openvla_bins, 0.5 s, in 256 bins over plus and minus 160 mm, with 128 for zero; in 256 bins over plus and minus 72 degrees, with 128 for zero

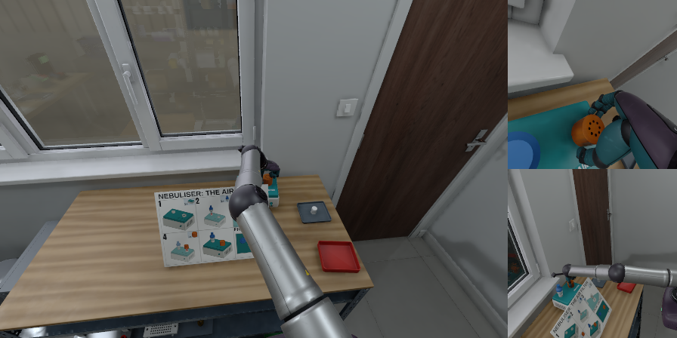R 67 46 1057, 1 77 64, 77 -41 49, 57, tips 15 11 124, 23 83 125, 6 83 125, -10 40 66, -22 39 59. Base. Camera 1693, 0 -77 -64

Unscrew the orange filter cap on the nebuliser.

128 128 128 128 128 128 120 128 133 128 128 122 128 128 122 128 128 128 128 128 128 128 128 128 128
